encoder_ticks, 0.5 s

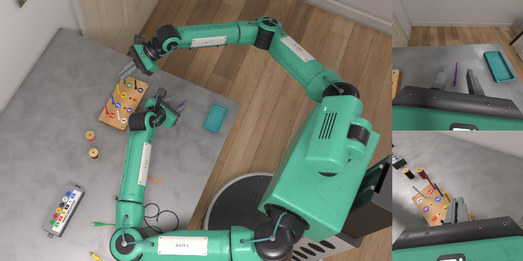R joints 69 32 -64 85 -97 47 -15, 760 -53 79, 45 70 -56, 84 -54 0, 4. L joints 74 30 -78 99 -68 53 -45, 551 -64 54, -15 -79 -59, -98 19 0, 40. Torso joints 551. Camera 264 551 1457, 12 -37 -92, -87 -49 8
2835,2414,1323,3013,946,2587,1878,4,2891,2387,1159,3170,1270,2646,1538,40,551

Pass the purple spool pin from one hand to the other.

2830,2410,1321,3007,945,2582,1873,0,2861,2373,1145,3156,1249,2625,1520,21,551
